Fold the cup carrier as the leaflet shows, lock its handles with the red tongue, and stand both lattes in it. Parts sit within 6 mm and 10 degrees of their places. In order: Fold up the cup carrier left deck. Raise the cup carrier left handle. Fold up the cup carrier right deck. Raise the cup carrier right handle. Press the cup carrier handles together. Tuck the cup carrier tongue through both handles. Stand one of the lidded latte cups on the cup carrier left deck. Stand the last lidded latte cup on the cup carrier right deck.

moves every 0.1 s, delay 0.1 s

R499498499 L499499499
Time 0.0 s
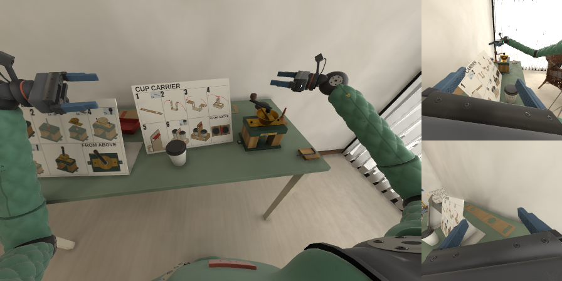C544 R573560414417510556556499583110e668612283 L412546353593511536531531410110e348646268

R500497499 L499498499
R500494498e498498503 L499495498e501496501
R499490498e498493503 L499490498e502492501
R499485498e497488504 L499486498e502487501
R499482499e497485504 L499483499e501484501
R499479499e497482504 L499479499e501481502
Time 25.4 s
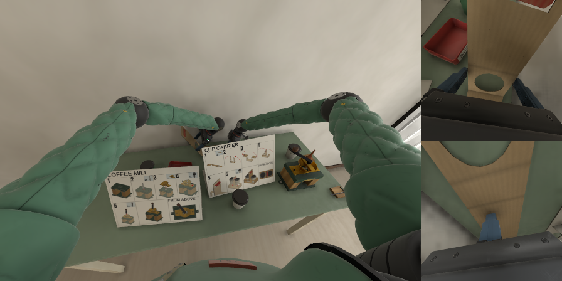C545 R530696430456590494512500401000e617567355 L473675419432573491487500599102e425568355

L510486500
L506492500
L501496500500500500510
hold
hold
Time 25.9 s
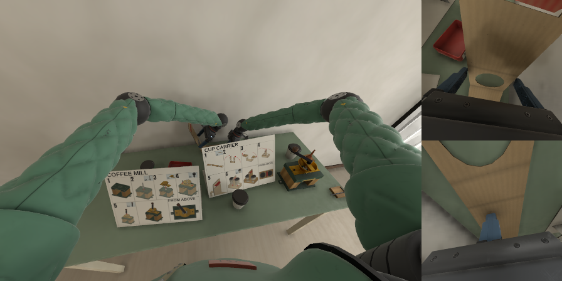C545 R529696430456590494512500401000e617567355 L478669420433574491487500599103e427565356

hold
hold
hold
hold
L495497497500503497500
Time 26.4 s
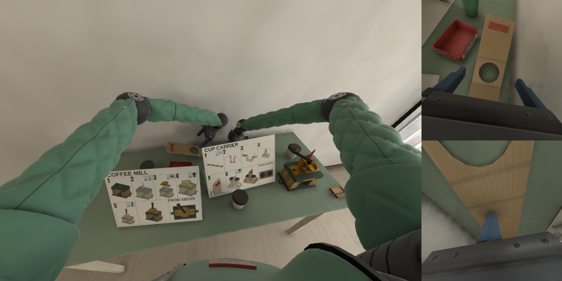C545 R529696430456590494512500401000e617567355 L478669420433574491487500599110e427565356

L491495497500507494500
L486493497501510492500
L484493495501512490500
L483492495501513489500
L483492495501513489500e465491493
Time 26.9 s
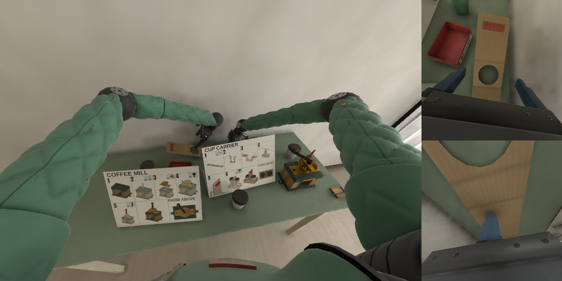C545 R529696430456590494512500401000e617567355 L473667419441581501501500600110e413559355

L482491496501513488500e463490491
L482491496501514488500
L481493496501514488500
L482494496502514488500
L480493497503514488500
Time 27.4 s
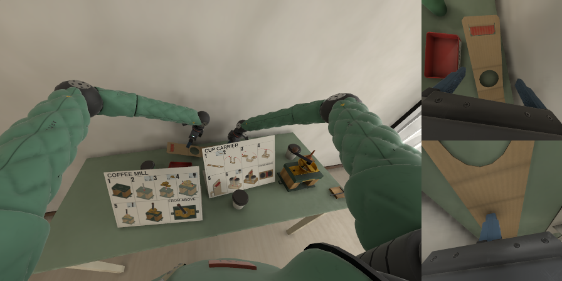C545 R530697430456590494512500401000e617568355 L464665417462591515527495596110e390553349

L481494496502513488500
L481494496502513488500
L481493497502513488500
L481494496502514488500
L481493496503514488500
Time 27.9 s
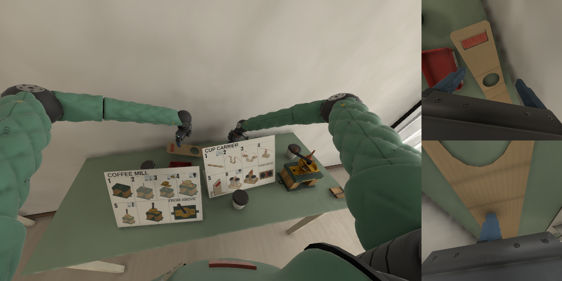C545 R530697430456590494512500401000e618568355 L454661416489596525548483586110e366552338

L481493496503514487500e467509476
L482493495502513487500e472509478
L481493495502513488500
L481493495502514488500
L481496494503514487500
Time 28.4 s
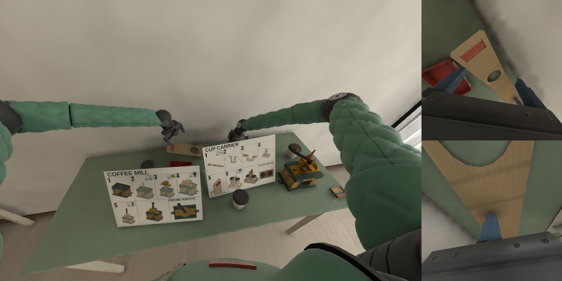C545 R530696431456590494512500401000e618567355 L444657415518594528563467570110e346553323

L480499493504513487500
L479501492505513488500
L481504492505513488500
L484506493506512488500
L487506494507511488500
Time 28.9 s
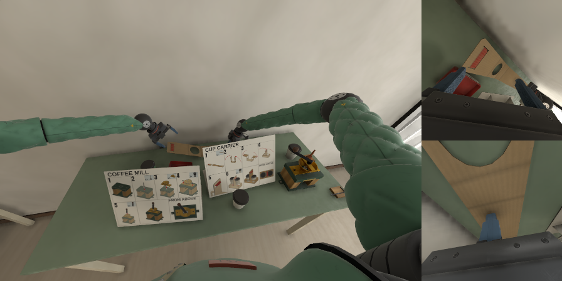C545 R531696431456590495512500401000e618567356 L434657412546585526569447550110e331563308

L492506494509511488500
L495507494510510488500
L496507495510510488500
L497507495509510488500
L499508496509509489500
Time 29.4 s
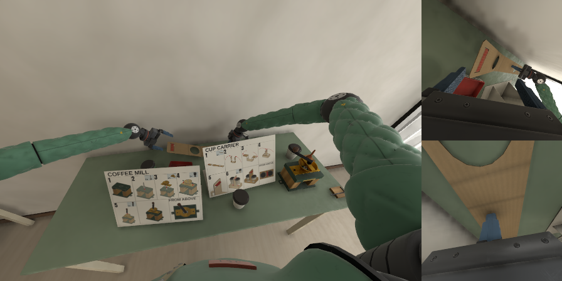C545 R531696431457590495512500401000e619568356 L429662410569567526562426526110e325582295

L504509497509509490475
L511511499507507492500
L518513502504504494500
L524514505502502496500
L525513506501501499500
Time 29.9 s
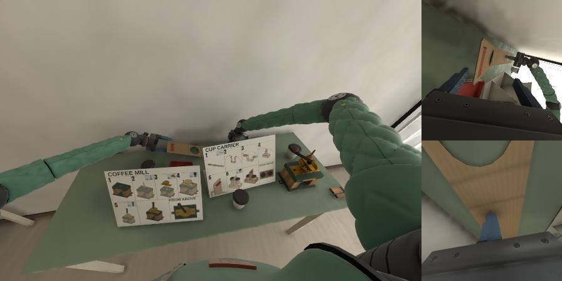C545 R531696431457590494512500401000e619568356 L432668409583551523550414508087e329600290

L521510505
L513506503
L507503501
hold
L500498499
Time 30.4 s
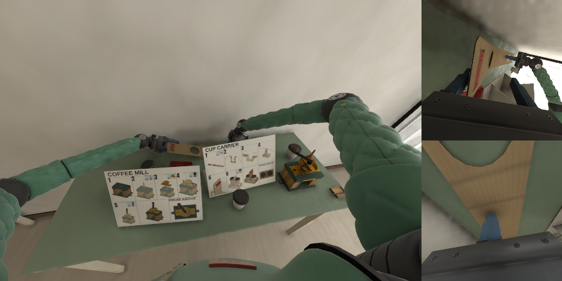C545 R530696431456590494512500401000e618568356 L441674412584550523550413507085e334605295

L500498499501500500460
L500498499501500500460
L500498499500500500460
L501498499500500500460
L501499499500500500460
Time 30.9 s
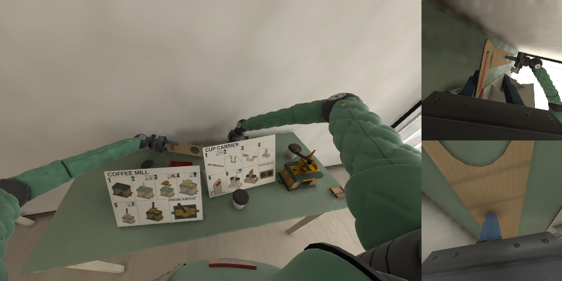C545 R531696431456590494512500401000e618568356 L441673412584550523549413507045e334605295

L500499499500500500460
L500499499500500500460
L500498499500500500478
hold
hold
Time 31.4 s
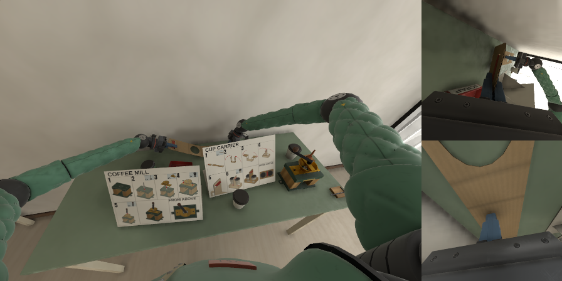C545 R530696431456590494512500401000e618568356 L441673412584549523549413507002e334605295

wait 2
L504492499499500505500e504487514
L509484500499500509500e503472523
L514477502498500513500e505460531
L518474502497500516500
L521472502497501517500
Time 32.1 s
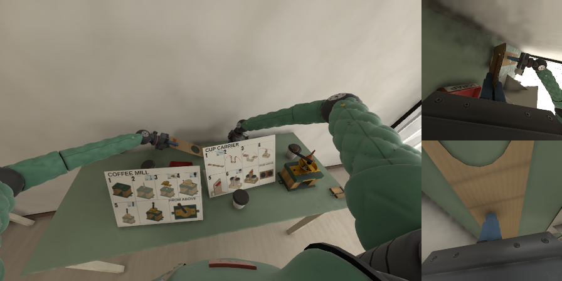C545 R531696431456590494512500401000e619568356 L445668412577559523559420508001e334593301

L522473502497501517500
L524474503497501518500
L525477503497501518500
L527477503497501517500
L529479503498500515500
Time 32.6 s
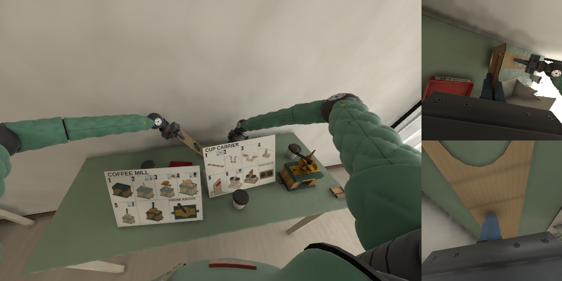C545 R530696431456590494512500401000e618568356 L457655414554582520582443511001e342564319

L533479503498500511500
L539480504499501507500
L544484505499501503500
L547489506e539500527
L549497505
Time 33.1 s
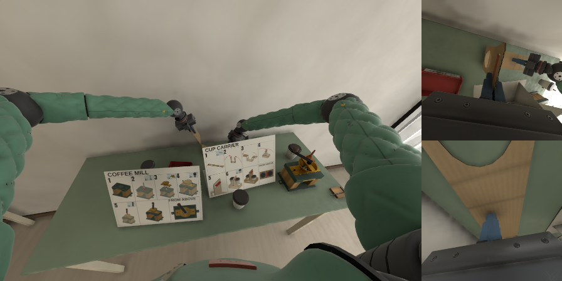C545 R530696431456590494512500401000e618568356 L476645416538591517591460512001e360551334

L549504505
L545513505
L543520505
L538527504
L533532503e538528514
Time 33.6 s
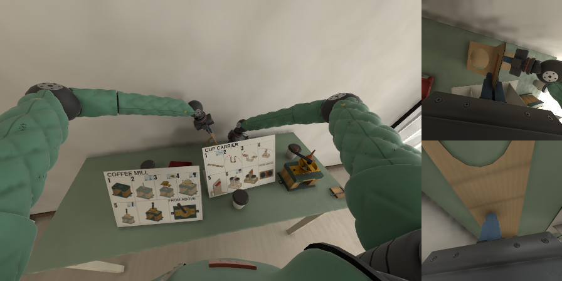C545 R530696430456590494512500401000e618568355 L501650419538591518591459512002e380554345

L526537502
L519539501
L511536499
L505528498
L493513497
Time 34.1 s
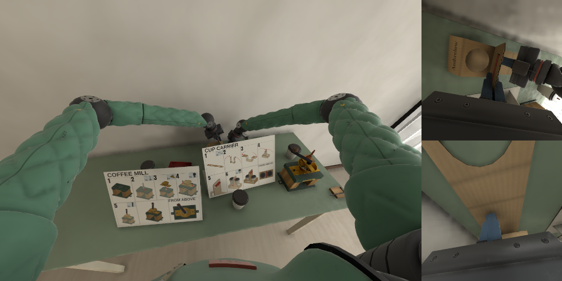C545 R529697430456590494512500401000e617568355 L515670421539590518590459512002e395567350

L481502495
L470498493
L466499493
L470500493e485504494
L477499495
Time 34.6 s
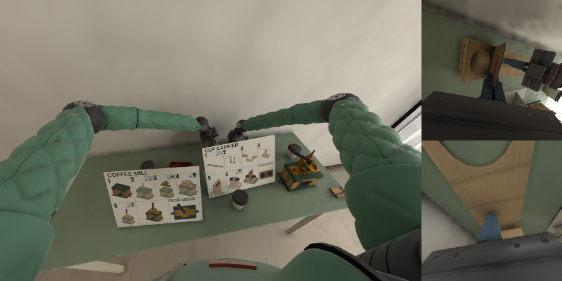C545 R529697430456590494512500401000e617568355 L505674420539590518590458511002e387569347

L491489497499500501500
L501477498499500502500
L506466499499500504500
L507462499498500507500
L506463499498500511500
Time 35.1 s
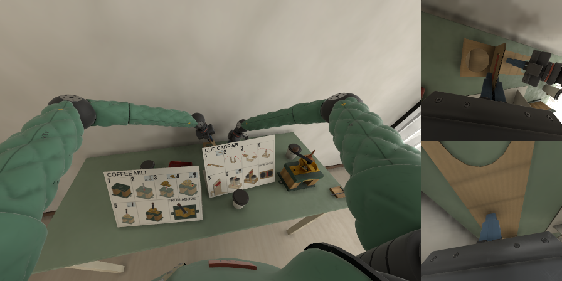C545 R530696430456590494512500401000e618568355 L501665419537591517591461512002e384561346

L504466500498500514540
Re491511503 L502473500498500513540e530476511
L500481499499500510540
L499488499499500506540
L498495499500500502540
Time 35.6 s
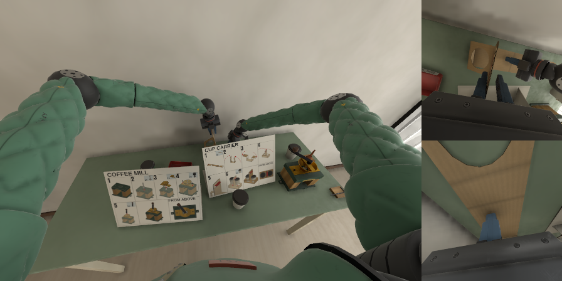C545 R529696430456590494512500401000e617568355 L503650419516598514597482513031e394545350

L498498500500500500540
L498499499500500500540
L500499499500500500539
hold
hold
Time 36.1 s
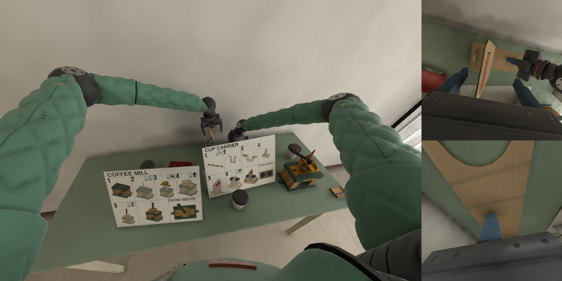C545 R530696430456590494512500401000e618568355 L503649419514598514598484513109e395544351

L499498498
hold
hold
hold
R500500499 L495496489502504500500
R500498499 L491495478504508499460
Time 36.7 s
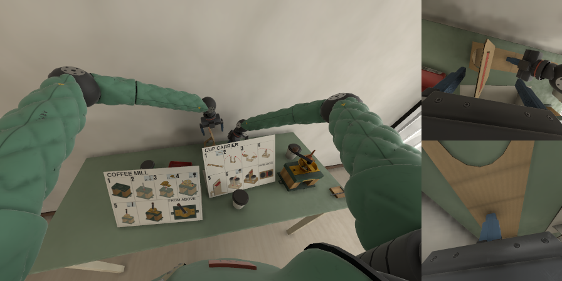C545 R530696430456590494512500401000e617568355 L503649419514598514598484513110e395544351

R499495498 L488496473506511498460
R499492498 L488501471507513497460
R502489499 L490506474508514496460
R506486499501500499540 L492513477510515495460
R512483499501500499540 L494519483511514495460e483518493
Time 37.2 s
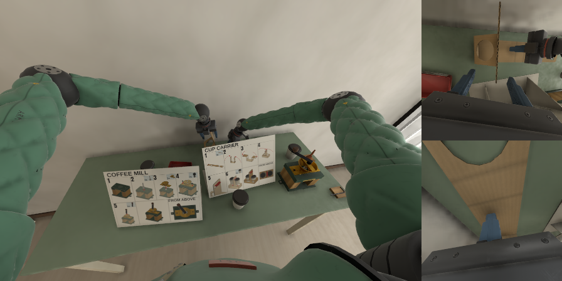C545 R530694430456590494512500401000e619566355 L497649406522595521597479490070e381542345

R518481500500500499540e505496498 L495523488511513495460
R525482500500500499540e508496496 L495527491512513495464
R530482501500499498540e509495495 L494532492512513496500
R533488500500499498540 L492539495512513498500
R534489502500500498537 L491543498513513499500
